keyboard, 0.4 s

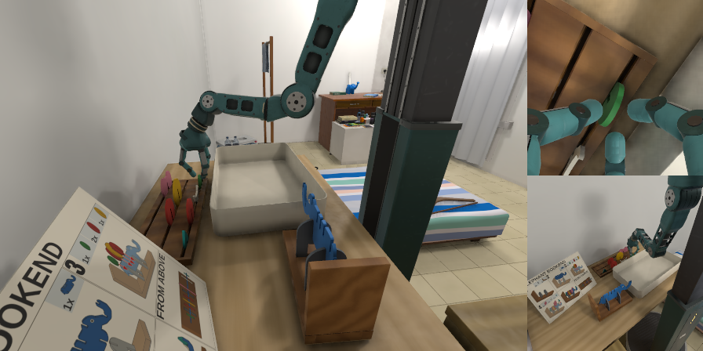R -229 335 755, 0 100 0, 99 0 12, 27, tips 0 -22 152, 19 11 153, -19 11 153. Base. Camera 404, -1 42 91, 100 2 0

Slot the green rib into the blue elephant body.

> d1 f7 x16 thumb 0 5 0 index -5 -3 0 middle 5 -3 0
